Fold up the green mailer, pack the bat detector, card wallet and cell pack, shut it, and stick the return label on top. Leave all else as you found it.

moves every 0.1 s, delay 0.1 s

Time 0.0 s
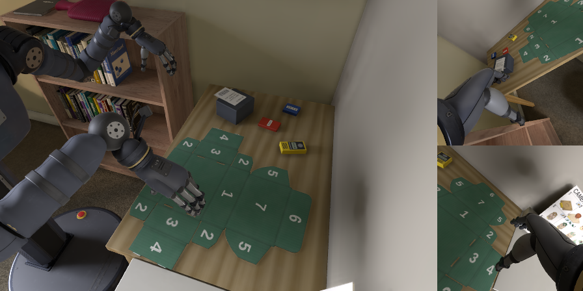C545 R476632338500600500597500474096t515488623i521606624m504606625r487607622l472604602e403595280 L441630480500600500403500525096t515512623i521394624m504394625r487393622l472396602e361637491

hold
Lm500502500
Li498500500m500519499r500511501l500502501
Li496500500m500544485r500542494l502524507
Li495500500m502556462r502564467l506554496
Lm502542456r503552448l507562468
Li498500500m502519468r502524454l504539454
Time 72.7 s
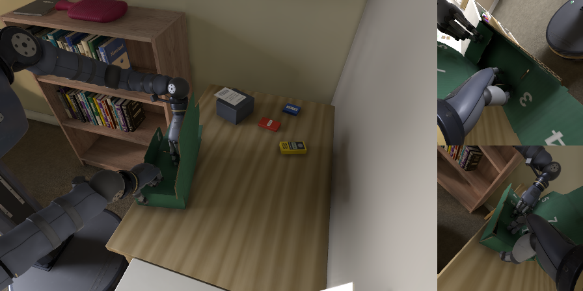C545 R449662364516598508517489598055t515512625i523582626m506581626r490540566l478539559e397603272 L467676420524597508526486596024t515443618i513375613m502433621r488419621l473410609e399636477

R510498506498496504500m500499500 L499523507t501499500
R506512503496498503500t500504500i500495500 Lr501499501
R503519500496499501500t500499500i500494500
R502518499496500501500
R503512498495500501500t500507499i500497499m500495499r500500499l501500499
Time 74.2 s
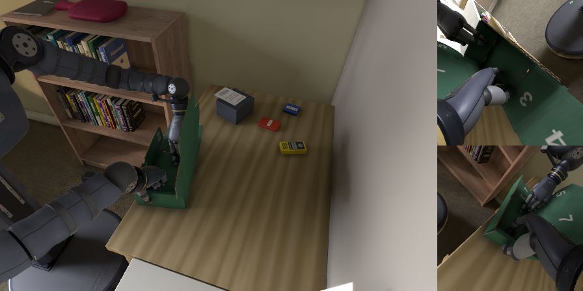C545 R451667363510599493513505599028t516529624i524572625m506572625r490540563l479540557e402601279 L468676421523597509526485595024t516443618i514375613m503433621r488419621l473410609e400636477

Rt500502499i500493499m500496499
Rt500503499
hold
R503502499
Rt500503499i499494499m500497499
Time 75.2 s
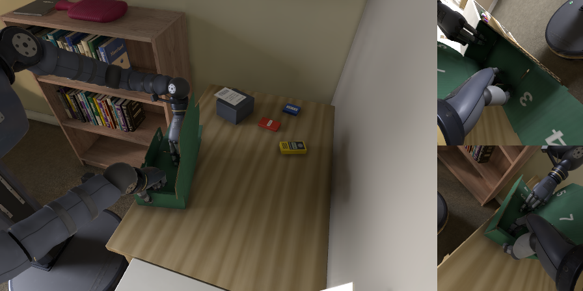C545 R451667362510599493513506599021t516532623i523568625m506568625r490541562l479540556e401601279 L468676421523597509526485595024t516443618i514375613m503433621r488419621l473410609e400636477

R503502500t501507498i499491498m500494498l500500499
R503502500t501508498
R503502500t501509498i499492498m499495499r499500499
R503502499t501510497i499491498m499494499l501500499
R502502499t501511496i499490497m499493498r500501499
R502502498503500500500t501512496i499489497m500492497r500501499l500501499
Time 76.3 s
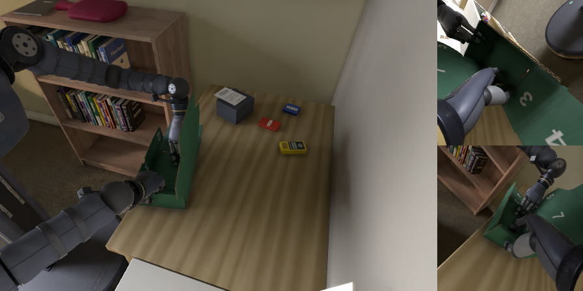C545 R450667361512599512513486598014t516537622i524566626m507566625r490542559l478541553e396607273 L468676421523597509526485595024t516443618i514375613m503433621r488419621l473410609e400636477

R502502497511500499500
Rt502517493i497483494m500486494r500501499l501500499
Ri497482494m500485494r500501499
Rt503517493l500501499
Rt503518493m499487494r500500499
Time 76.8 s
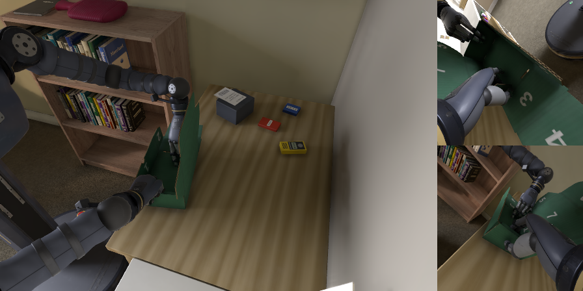C545 R450667361514596524512475596009t515539622i524562625m507563625r490543557l479541552e391614270 L468676421523597509526485595024t516443618i514375612m503433621r488419621l473410609e400636477

Rt503519493i498485495m499488495
R503501499503500500500
R503501498507500499500
R502502498510500498500t503519492i497486495m499488495r500501499
R502502499512500498500
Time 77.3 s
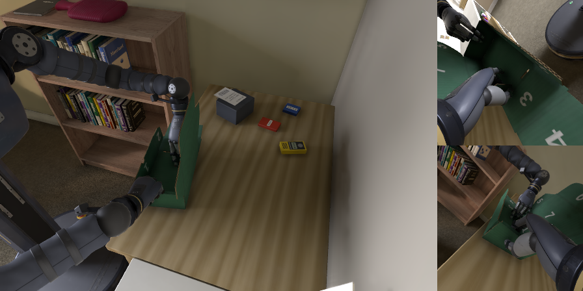C545 R450667360515594530512468594004t516541622i524559625m507561624r490543557l478542551e389617269 L468676421523597509526485595024t516443618i514375612m503433621r488419621l473410609e400636477

R503502499512500499500
R503502498512500499500i498485494m499486493l501500499
R503503499511500499500
R503503499511500499500
R502503498510500499500
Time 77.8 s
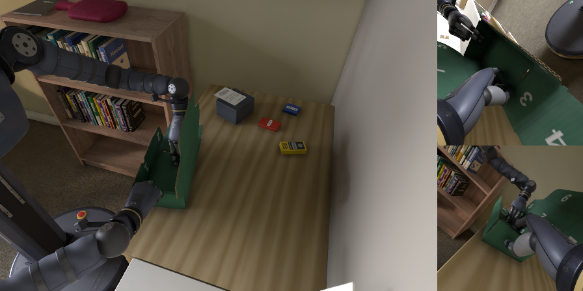C545 R450667360517586548511450586005t515541622i524561625m507561625r490543556l478542551e382627269 L468676421523597509526485595024t516443618i514375612m503433621r488419621l473410609e400636477

R502503498508500499500
R502502500502500500500
R502501501493499502500t504518493e510485495
R503500503486499503500
R503500503484499503500
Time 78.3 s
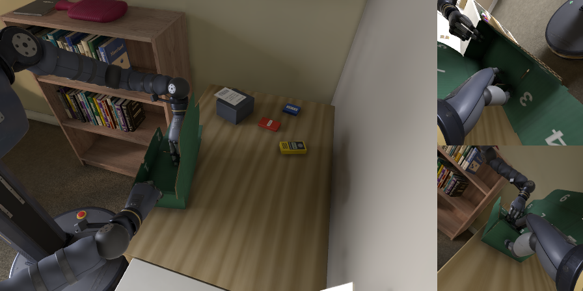C545 R450667360517588545512453587004t516541622i524560625m507561625r490543556l478542551e381628269 L468676421523597509526485595024t516443618i514375612m503433621r488419621l473410609e400636477

R503501504484500503500
R503501504483500503500
R503502503486500502500
R502502501493500501500e509485502
Rt504520491i498487495
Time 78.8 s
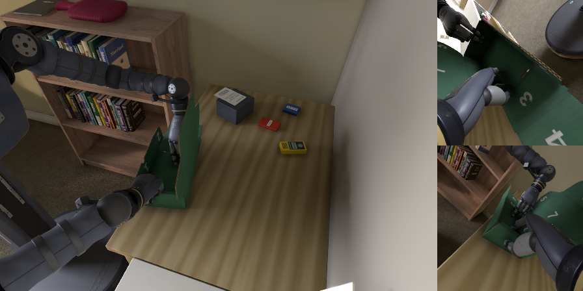C545 R450667361514597519513479597004t516540623i523558625m507559624r490543556l478542551e392612270 L468676421523597509526485595024t516443618i514375612m503433621r488419621l473410609e400636477

hold
hold
R502506500498500501500t503515494i498489496m498490495
R502510500495500501500t502511496i498491497m498492496
R502512500494500501500t502509497i498492497m499493496
R503515499494500502500t502507498i498493498m500494497
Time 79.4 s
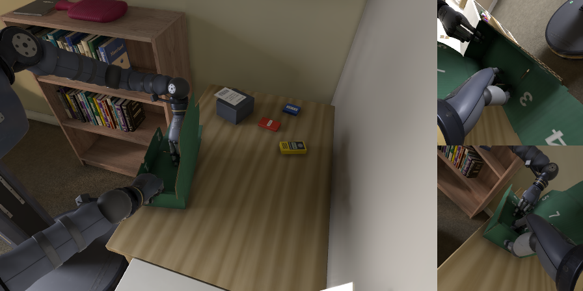C545 R450667361513598516513482598004t516540623i524558625m506560624r490543556l478542551e394609271 L468676421523597509526485595024t516443618i513375612m503433621r488419621l473410609e400636477

R503518499494500502500t503505499
R503520499494500502500t500507497i499494498m500496499
R502522498494500503500t500507497i499495498
R502524497494500503500m499497500
R502524497495500504500t500506498
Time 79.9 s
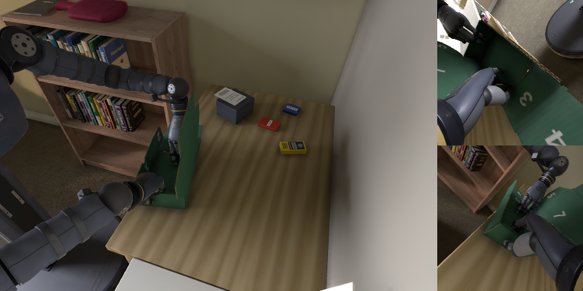C545 R451668361514599509513489599005t516539623i523558625m507560623r490543555l478542550e397607273 L467676421523597509526485595024t516443618i513375612m502433621r488419622l473410609e400636477

hold
Rm500497499l500500501
R501524497
R501525497i500496499
R501528496t499505498
R501531496
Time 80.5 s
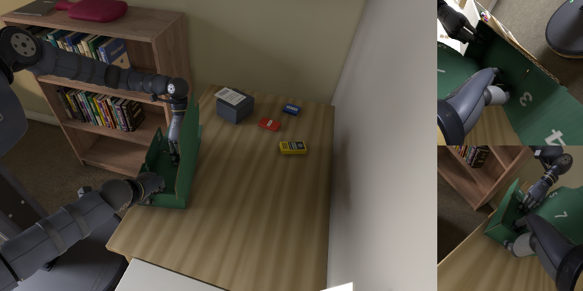C545 R451669361515599505513493599005t517539623i523559625m506560624r490543554l478542551e397606274 L467676421524597509525485595024t515443618i513374612m502432621r488419622l473410609e400636476

R501532496
hold
R500532495
hold
R500531495t500505499m500499499r499500502 L500523506t500517506i502525512m502518486r501522491l502515502
R501525497t500502500i500499500m500499500r500500501 L500519504504496504500t500554506i502540507m504524455r502542459l506543490
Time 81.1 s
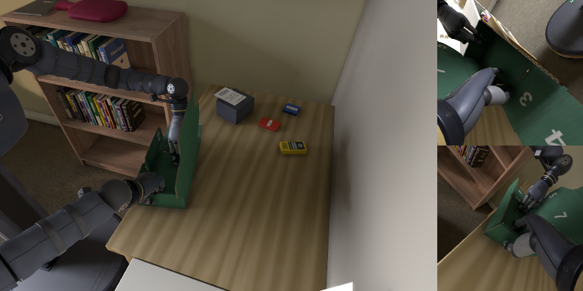C545 R451669361517598506513492599006t516538623i524558624m506559624r490543553l478542551e397606274 L467676421524597509525484596024t515443618i513374612m502432621r488419622l473410609e400636476

R501518498t500499500i500501500m500501500r500500501 L501515503500491505500i503540506m504523454r502537445l507551464
R502512500498499506500t500498500i500502500m500502500r501500500 L503513505499489504500i503535500l504532447
R503506502t500496500i500503500m500504500e503498504 L504509504497489503500t502519500i504530490
R502505501t500496500i500504500m500505500e503496503 L503504502495489502500i503522490
Rt499486501i500513501m500513501r499498507l501498502e501500502 L501498500493489502500i502513493
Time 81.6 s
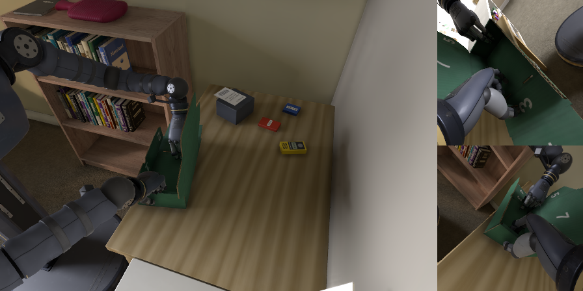C545 R451669362513599503512495599010t516535623i524560625m506561624r491543553l478542551e398605275 L466676419517598504513494599039t511490624i515416615m506456575r490459567l479462563e397638477

Rt499478501i500519501m500519501l500499503 L500481500495493502500i502509498
Rt499475501i500522501m500521501r499498512l501498506 L501462500t502493498i500501499m500500499
Ri500516500m500515501r499499510l500499504 L500458499500499501500t501479491i501506497m500500497r500500498l500500498
Rm500508500r499499509 L497465499500498501500t500497493i500503500m500501500r500500501l501500500
Ri500504499r499500509l500500502 L493477499498494503500t500498488m500500501r500500501l500500501
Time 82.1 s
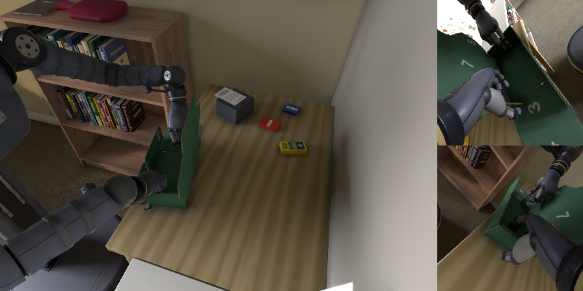C545 R452668362512599503512495599060t515509624i524584626m506585625r490540561l478540556e399604275 L466663419515599499503500600030t515488623i517429607m506456574r490460565l479461559e397635480

Rr500501510 L488486499496490506500t501498488l500500501
Rt500499500r500502510 L484491499496487507500t501492490
Rl501500501 L482493499496486508500t501492494
Rl501500501 L482494499495486508500
Rr500502506 L482494499495486508500t501495499
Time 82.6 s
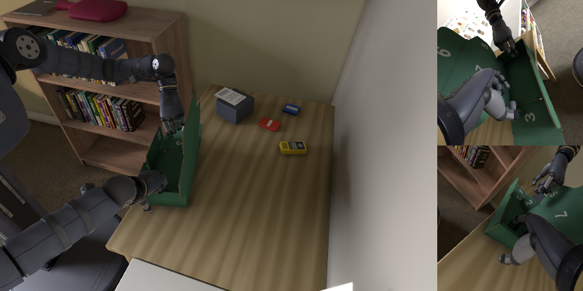C545 R452668361513599504512495599067t515505624i524588625m506588625r490539568l478540558e398604275 L458653418506600495484506599020t516479607i517432608m506456574r490460566l478461560e393633484

L482494499495485508500t501496500e482504506
Rr500502505 L484494499496486507500t500499500i500502500
L490497499497492505500t500495498i501507497m500500497r500500498l500500498
Rr500501504 Lt500499500i500499500m500500499r501500500l501500500
Li500498501m500500501r500500501
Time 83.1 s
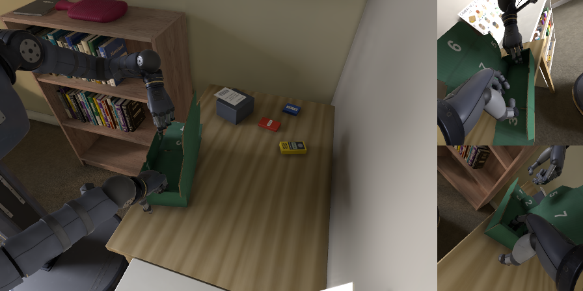C545 R452668361513599504513494599068t515505624i524588625m506588625r490540568l479540559e398604274 L449649417496599487460510591014t517474606i517435607m506456574r490460566l478461559e384634488

Rr500501503 Lm500500502r500500501
Rr500501503
Rr500501502
hold
L501502501
Rr499500502
hold
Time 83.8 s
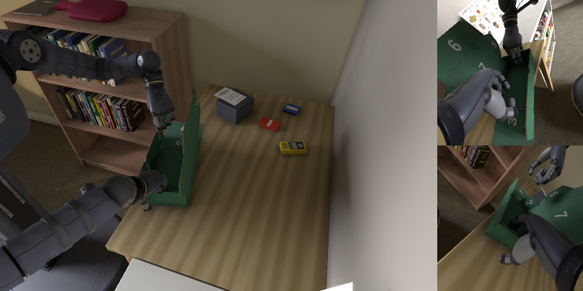C545 R452668362513599504512495599068t515505624i524588625m506588625r490541566l479540559e398604275 L449650417496599487460510591014t517473606i518433608m506456574r490460566l479461560e384634488

hold
Lt500501502i499499502
Lt501506509i499491510m499499511
Lt501517517i501477517m499490532
Lt500530516i503468514m498461547
Lt498530508i506473505m501441538
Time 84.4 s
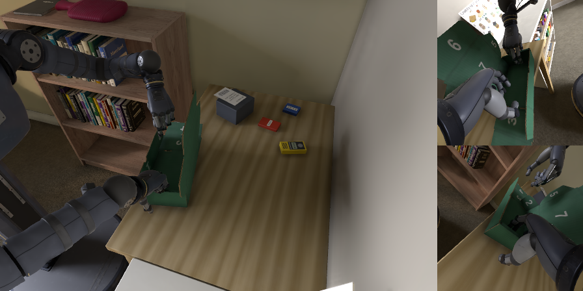C545 R452668362513599504512495599068t515505624i524588625m506588625r490540566l479539559e399604275 L449650417496599487460510591034t518484620i517416623m505453596r490460566l479461560e384634488

Rr500500502 Lt498522500m501447519
Lt498510498i504495498m502473502
Lt499505499m501490500
Rr501500503 Lm500497500
hold
hold
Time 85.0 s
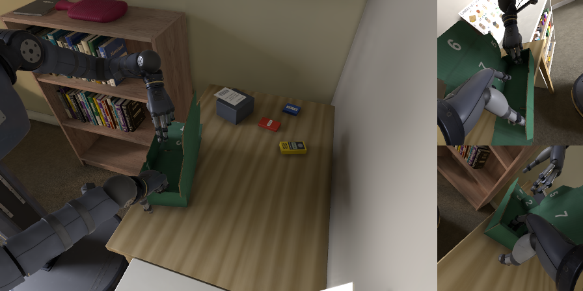C545 R452668362513599504512495599068t515505624i524588625m506588625r490540566l479539559e399604275 L449650417496599487460510591096t515512623i523398626m506395625r490460566l479461560e384634488

R500485501r500499503 L500501503499495501500t500494502i501503500m500505500
R502465504 L499501507498491502500t500488502i501509500m500512500
R505463509r499500499 L498500509498489502500t500489501
R506477513499502501500e510485511 L496499510498489502500t500489500m500511500
R513490524497506500500e517484524 L497500509498489503500t500491499i500507499m500512500
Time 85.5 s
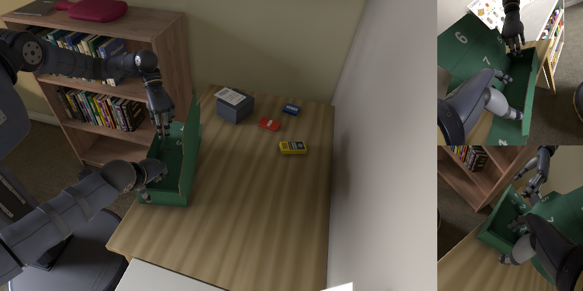C545 R453656364511599503513496599068t515505624i524588625m506588625r490540568l479539559e400599275 L448650420495599484448511585079t516501625i524408626m506405625r490460566l479461560e380635489

R520497535495509500500r500500499 L498501509497489503500t499490500i500510500m500512500
R519502536496509500500 L498501510497490503500t500488500i500511500m500512500
R515506529497507500500 L497501510498490502500t500495500i500509500m500505500
R508517516498504499500 L496500508498489502500t500497500i500504500m500505500
R503531505499502499500 L496499507498489502500t500497500i500503500
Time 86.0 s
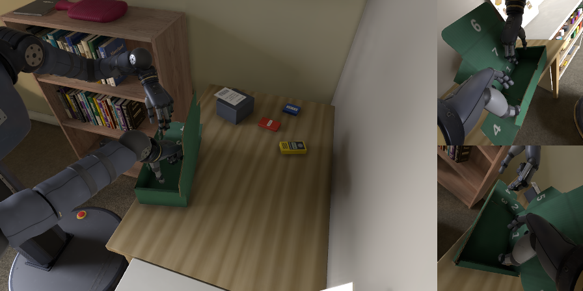C545 R461657380510599495526503597068t515505624i524588625m506588625r490540567l479540559e409594292 L447650425494597478432513572052t515488625i524420626m506420626r490460566l479461560e371636490

R501545500e499522509 L497500507498490503500
R501550501e497525509 L498501508498490503500t500499500i500502500
R500543500 L498501510498489503500t500494499i500504499m500503499r500500498l500500499
R499531500 L497500509497490502500t500499500i500500499m501500500r500500499l499500500
R498525497i500503501 L498500505498494501500i500499500m500499500r500500501l499500500
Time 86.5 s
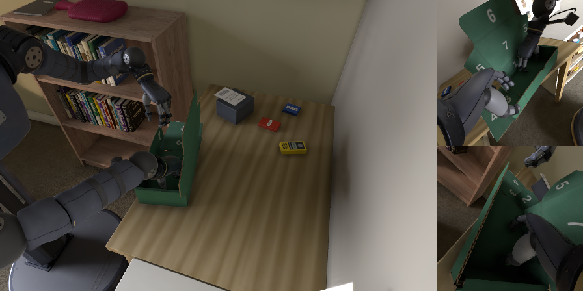C545 R462675381512599497527500596066t515505624i523585624m506588625r490540567l479540559e408605297 L445650429495596472418512556044t515483624i524424625m506424625r490460565l479461559e364638489

R499525496 Lr500500501l500500501
Ri502505502 Lm500499500l501500500
Rt502502501
Ri502508502
Rt502503501i502509501
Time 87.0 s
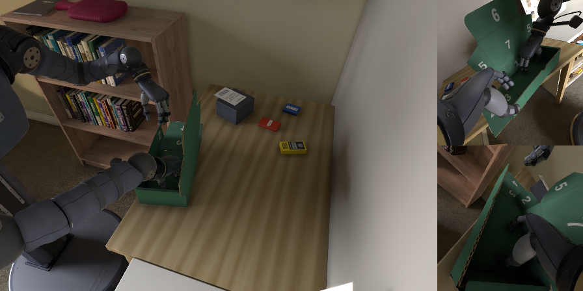C545 R462675382513599498527498596067t514504624i523583625m506588625r490540567l479540559e408606297 L444649430496596471416513553047t515484625i524422626m506422625r490460566l479461560e362639488

R499525495i503510501 L505502500
L506503501
Ri503511500 L506503501
Rt502502500i503511500
Ri503512499
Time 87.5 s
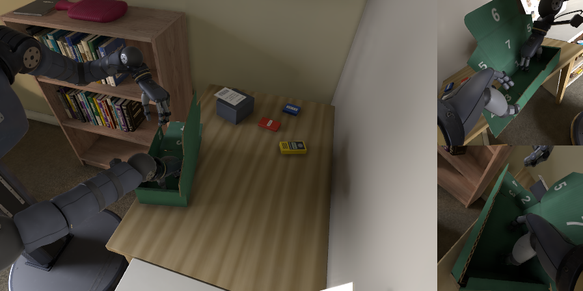C545 R462675381513599498527498596065t515506624i523585626m506588625r490540567l479540559e408606297 L444650430496596471416513553047t515484625i524422626m506422625r490460566l479461559e362639488

Rt502501500
Ri503512499 L510504504501500501500t500506500i500494500m500494500
R499525497496500502500i503512500 L523508511503500501500t500515500i500485500m500485500
R499524496497500502500i503512500 L535512517504500501500
R499524496498499501500t502499501i503513500 L540513519504500502500m500490500
R499524496498499501500i503513499 L538513518504500501500
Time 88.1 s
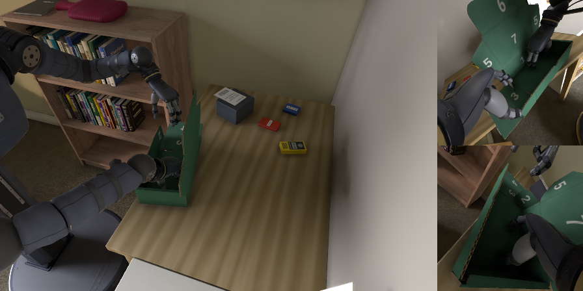C545 R462675381513599499527498596065t515508624i524587626m506588625r490540567l479540559e408606297 L454653435494597475416509554074t515497625i524408626m506409625r490460566l479461559e368637489

L532513515504499501500
Rt502499500i499501499 L525516510503499501500t500501500
Rt501499500i498496500 L518521504502500500500
Rt501499500i498494500 L512528499
Ri498492501 L509536496
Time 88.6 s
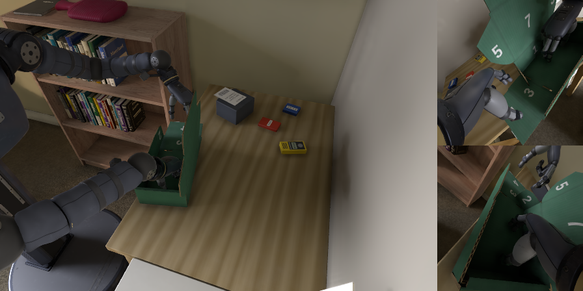C545 R462675381512599497527499596071t513506624i525597625m506588625r490540567l479540559e408606297 L466661441493598480416505554078t515500625i524407626m507407626r490460566l479461559e378635489

Ri499492501 L505534494
Rt502504501i499495501m500498500r500501499 L497520492501502499500
Rt502508501i499494501m500497500r500500497l500500498 L490506489501504496500
Rt502507501 L487500484502504494500
Rt502506501i499494501m500499500r500500497l500500497 L488501480503503493500
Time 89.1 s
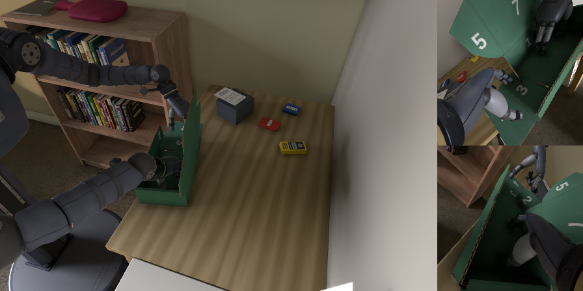C545 R462675381512599497527499596071t513505624i525596625m506586625r490540565l479540558e408606297 L463671437497598481418508557078t515500625i524407626m506407626r490460566l479461559e374639486

Rt502504501i499494501m500501500r500500497 L491504477504503492500e487510493
Rt502503501r500501498 L496506474504502492500
Rt502502501i499495501 L501507471503500494500
Rm500501500r500501500l500500501 L506506471502499496500
Rt502503501 L510504474502499496500i500499500
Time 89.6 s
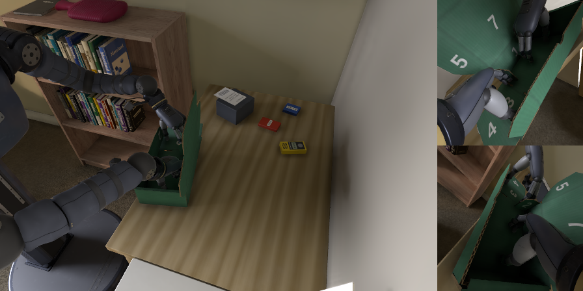C545 R461675381513599497527499596071t513506624i524596625m506586625r490540562l479540556e408606297 L460672424510599488421515560078t515500625i524407626m506407626r490460566l479461559e369645482

Rt503504501i499494501 L513503478502500496500
Rt503505501m500499500l501500499 L515502482502500498500
Rt503506500i499493501r500500498 L514503487501500499500
Rm500498500r500501498l500501498 L509503493
Rm500499500r500501498 L501503503500500501500
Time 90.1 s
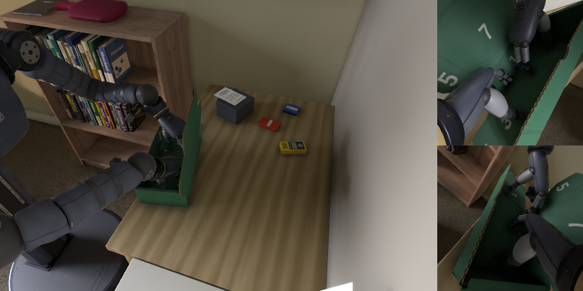C545 R462675381513599497527499596071t513506624i524597625m506586625r490541561l479540556e408606297 L465672414515598491422518560077t515500625i524407626m506408626r490460566l479461559e376649475

R500522494t502505501i500493501 L491503519498500504500
Rt502504501m500501500 L487496531497501506500m500498499
Rt502503501i500494501r500500501l501499501 L491480533497501506500
Rt502502501r500499502 L498473526498501505500m499500500
Rm500501500l501499502 L502484513
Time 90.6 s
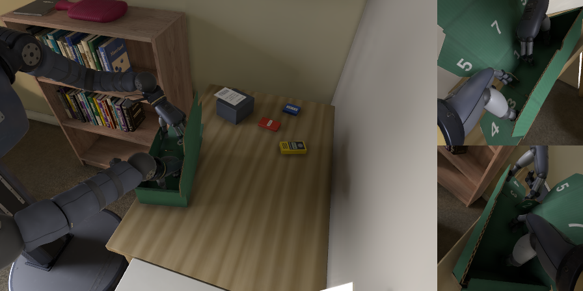C545 R462675381513599497527499596071t513505624i524596625m506586625r490542561l479540555e408606297 L460667426509599487421515560079t515500625i524407626m507406625r490460566l479461559e371643483

Ri500495501r500499502 Lm500501501
Rt502502501l500500502
Rr500500502
Rt502503501
Ri500494501r499500500
Rt502504501m500499500r500500499l500500499 L503503499
Rt502505501r500500498l500500498
Ri500493501
Rr500501498
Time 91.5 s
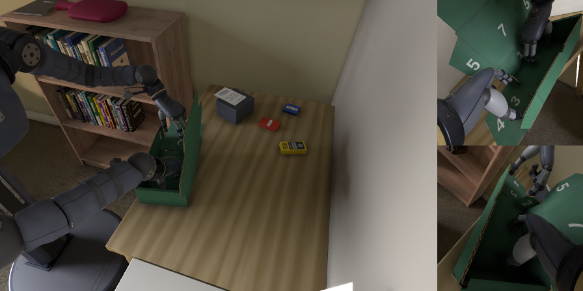C545 R462675381513599497527499596071t513505624i524596625m506587625r490540563l479540557e408606297 L459664428507599487422514560078t515500625i524407626m506407626r490460566l479461559e371640486

hold
Rl500500499 Lt500498500i500502500m500502500
L503490500500499501500t500490500i500510500m500510500e503500500
L502476501499499501500t500489500i500511500m500511500
L497476503497496502500t500489500i500511500m500512500
L492486506496493504500t500490500i500511500m500512500
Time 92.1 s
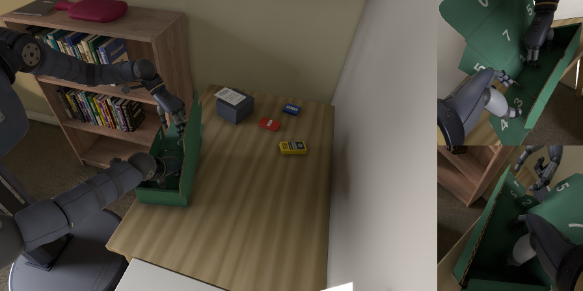C545 R462675381513599497527500596071t513505624i524596625m506586625r490541561l478540555e408606297 L459657428507599486421514559060t515491625i524416626m506416626r490460566l479461559e372640487

L487496510494490506500t500490500i500512500m500513500
L485501512492488506500t500491500i500511500m500506500
L484506511492489506500t500491500i500506500m500506500
L486510510493490505500t500497499i500503499m500504499
L492519507496493504500i500501500m500503500
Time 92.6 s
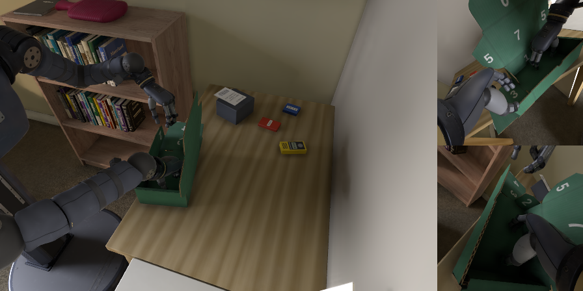C545 R462675381513599497527499596071t513505624i524596625m506586625r490541561l478540555e408606297 L449655433502596474410513541032t515477625i524430626m506430626r490460566l479461559e361641486

L499530503498496503500t500497499i500503499m500503499
L503540501t501488498i499506499m500505498r500500497l500500498
L504546500t500501501i499500500m500500499r499500500l500500501
L509534500t500501501i500498501m500498501r500500501l500500501
L516515500l500500501
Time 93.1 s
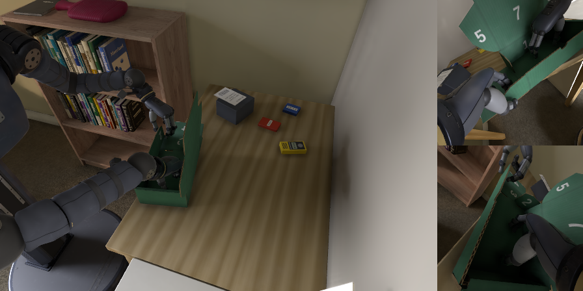C545 R462675381513599497527500596071t513505624i524596625m506586625r490541561l478540555e408606297 L447673435501595470407512535023t515473624i523434625m506434624r490460565l479461559e352646481

L521502498501502501500m500498501
L521497496503503501500
L524494491504505502500
L527492485504506504500t499496499e543497498
L526493478505507505500t499496499e546498493
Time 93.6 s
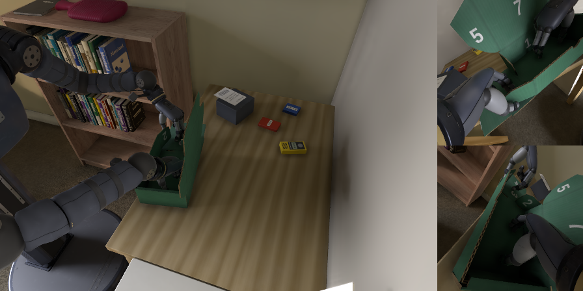C545 R462675381513599497527500596071t513505624i523596624m506586625r490541561l478540555e408606297 L456673433498596474409509540032t515478625i524432626m506431626r490460566l479461560e363646482

Rr500500499l501501499 L523496471506507505500t500495499
L516500468505506505500
L509503469503505505500
L502506470502504504500t501496500
L496506470501504503500
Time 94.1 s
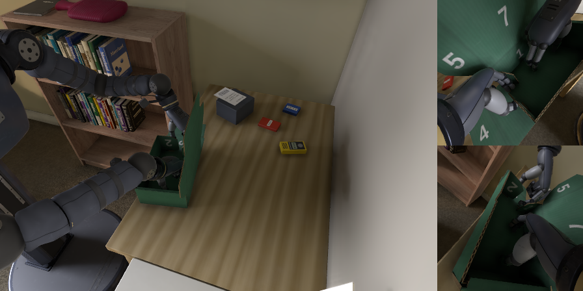C545 R462675381513599497527500596071t513505624i523596624m506586625r490541560l479540554e408606297 L464671418486598483414496551028t514475624i524432626m506431626r490460566l479461560e384645476

L490506473500503502500
L486506478500501503500t502499500
L482506483
L480504487t502501500
L487503492
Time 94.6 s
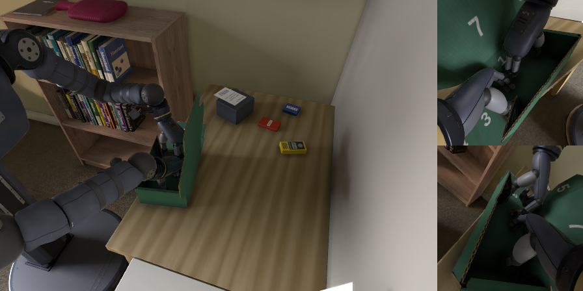C545 R462675381513599497527500596071t513505624i523596625m506586625r490541560l479540554e408606297 L456673406482597484416493554026t515472624i524432626m506431626r490460566l479461560e385648472

L497501497t501502500
L509494503
L520483508t501503500
L525470513500500499500t500503500
L523464517500500498500
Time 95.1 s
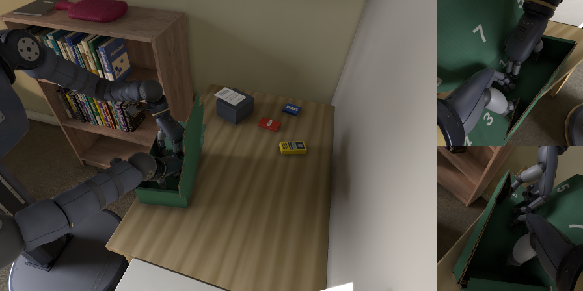C545 R462675381513599497527500596071t513505624i523596625m506586625r490541560l479540554e408606297 L458667407482597484416493554027t516474624i524432626m506431626r490460566l479461560e386648472

L516474513
L508491505
hold
Lt500499501
hold
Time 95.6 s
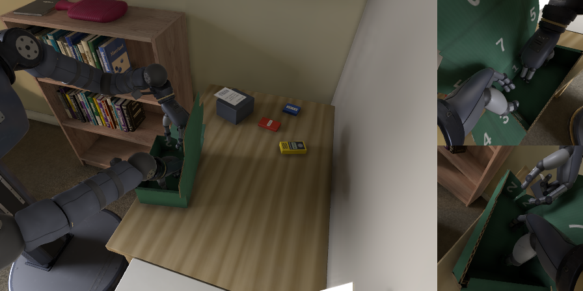C545 R462675381513599497528500596071t513505624i523596624m506586625r490541560l479540554e408606297 L462658411484597484416495554029t515476624i524432626m506431626r490460566l479461560e392643474

Lt500499500
hold
hold
L503501500
L502495505501501499500t499509500i500491500m500492500
L500489512501501498500t499517500i500483500m500483500
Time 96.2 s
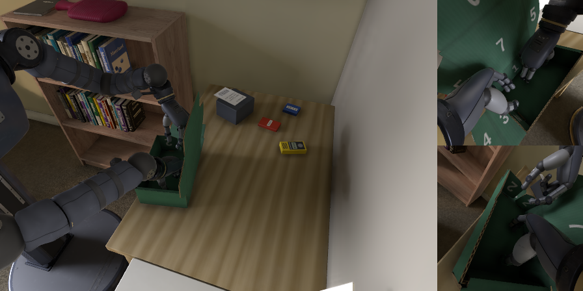C545 R462675381513599497527500596071t513505624i523596625m506586625r490541560l479540554e408606297 L462658411484597484416495554028t516475624i524432626m506431626r490460566l479461560e392643474

L495492528502501495500t500524500i500476500m500479500e482494518
L491499543503501493500t500526500i500478500m500475500
L489503550504501491500
L489503551505501491500i500491499m500490499
L490504548505501491500e456497515
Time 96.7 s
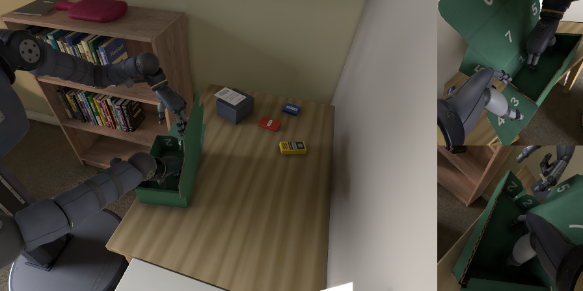C545 R462675381513599497527500596071t513505624i523596625m506586625r490541560l479540554e408606297 L458654429495599489417502555088t515505625i524403626m506402626r490460566l479461560e379639485

L490506543504500492500e457502506
L486512532502498495500i500499500e459507498
L482519520501494497500
L475529512500490497500
L469536509500487497500
